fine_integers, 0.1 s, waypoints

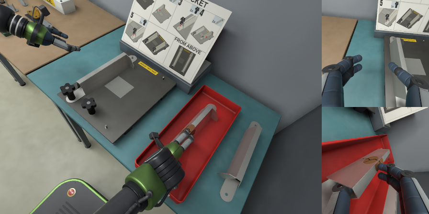R 528 -271 23, 91 -7 -41, 37 -29 88, 12, tips 0 -16 143, 12 13 144, -12 12 144. L 541 265 132, 74 -6 -67, -9 -100 0, 59, tips 0 39 145, 12 -38 147, -12 -38 146. Base. Camera 237 -288 568, 52 23 -82, 55 -83 12
52829,-27070,2257,17780,12534,10835,1168,0,-1604,14305,1151,1327,14426,-1151,1219,14397,54095,26464,13183,28385,-1211,12562,5928,0,3858,14518,1152,-3796,14667,-1151,-3765,14626,0,0,0

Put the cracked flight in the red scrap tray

50519,-26920,2260,18699,13262,9939,2646,0,-2560,14551,1152,1930,14613,-1152,1960,14614,54068,26444,13199,28383,-1207,12558,5967,0,3884,14521,1151,-3832,14671,-1152,-3801,14629,-40,27,1
